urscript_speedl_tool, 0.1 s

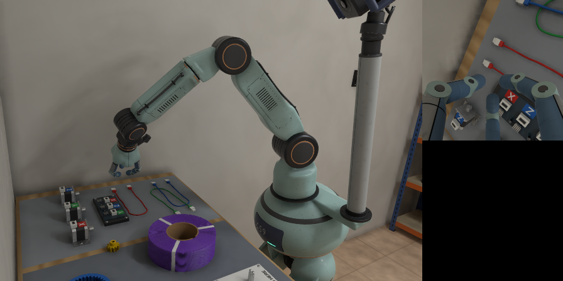R -278 437 1024, -24 80 55, 36 60 -72, 21, tips 0 -19 147, 16 9 146, -16 9 146. Base. Camera 552, 2 29 96, 100 -6 0

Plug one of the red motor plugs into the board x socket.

speedl(in_tool([-0.048, 0.009, 0.061, 0.14, 0.03, 0.13]), a=5)
rq_move(216)
set_thumb([0.000, 0.000, 0.000])
set_index([0.000, 0.000, 0.000])
set_middle([0.000, 0.000, 0.000])
set_base([0.000, 0.000, 0.00])
